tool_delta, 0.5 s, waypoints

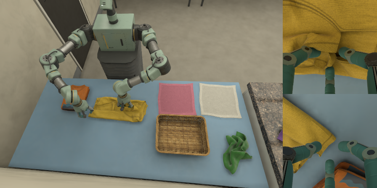R -458 976 421, 0 100 0, -100 0 -1, 34, tips 0 -25 146, 22 13 147, -22 13 146. L -181 1003 485, 0 100 -1, -90 0 -43, 37, tips 0 26 147, 23 -13 146, -23 -13 147. Base. Camera 1835, -6 87 49, 100 7 0

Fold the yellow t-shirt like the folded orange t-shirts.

R500500500500500500499t500500500i500500500m500500500 L488509468500499466497t500500500i500500500m502501500 B500500500
